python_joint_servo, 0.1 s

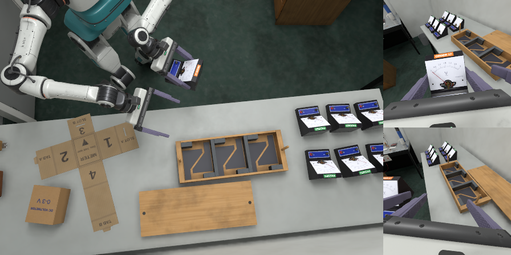R joints 98 60 -99 91 -87 37 17, 663 -262 202, 67 39 -63, 34 -92 -20, 128. L joints 93 -12 -91 66 -136 96 95, 612 -69 200, 71 25 -66, 33 -94 0, 100. Torso joints 330. Base. Camera 909 -454 1227, -15 20 -97, 79 61 0
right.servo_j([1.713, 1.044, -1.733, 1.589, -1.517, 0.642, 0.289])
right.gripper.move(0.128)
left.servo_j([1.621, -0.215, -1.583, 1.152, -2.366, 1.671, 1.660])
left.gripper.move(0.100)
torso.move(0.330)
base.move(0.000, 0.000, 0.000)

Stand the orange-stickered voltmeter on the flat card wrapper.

right.servo_j([1.712, 1.047, -1.731, 1.589, -1.514, 0.643, 0.285])
left.servo_j([1.622, -0.218, -1.583, 1.149, -2.367, 1.671, 1.660])
left.gripper.move(0.085)
base.move(0.010, -0.001, -0.072)
